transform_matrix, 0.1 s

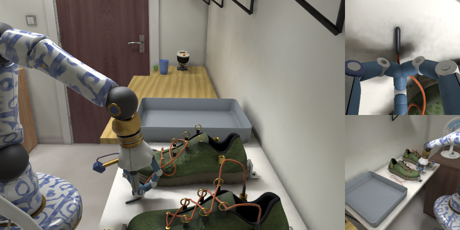R 466 -23 1099, 15 10 -98, -8 99 9, 0, tips 0 -8 131, 6 0 133, -7 0 132. Base. Camera 642 -643 1567, -15 92 -37, 99 17 1
matrix: -0.985 -0.076 0.154 0.466 -0.061 0.993 0.098 -0.023 -0.161 0.087 -0.983 1.099; gripper: 0.000; thumb: 0.000 -0.008 0.131; index: 0.006 0.000 0.133; middle: -0.007 0.000 0.132
base: 0.000 0.000 0.000

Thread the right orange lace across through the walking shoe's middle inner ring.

matrix: -0.984 -0.075 0.159 0.478 -0.060 0.993 0.099 -0.016 -0.165 0.088 -0.982 1.089; gripper: 0.021; thumb: 0.000 0.009 0.117; index: -0.021 -0.012 0.104; middle: 0.020 -0.011 0.105
